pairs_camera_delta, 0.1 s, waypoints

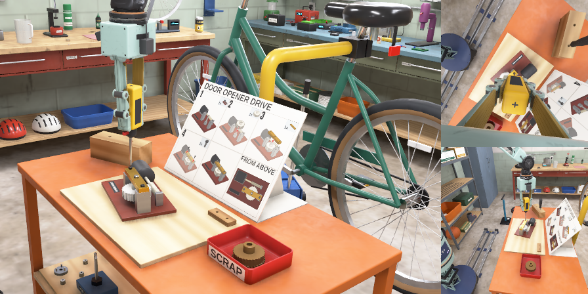R -227 -73 1300, -4 94 35, 44 -30 85, 41. Camera 1474, 4 -94 -35

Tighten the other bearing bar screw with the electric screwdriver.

position x=+0 y=+4 z=+1 rotation rx=+0.0 ry=+0.0 rz=+0.0 grip=-9
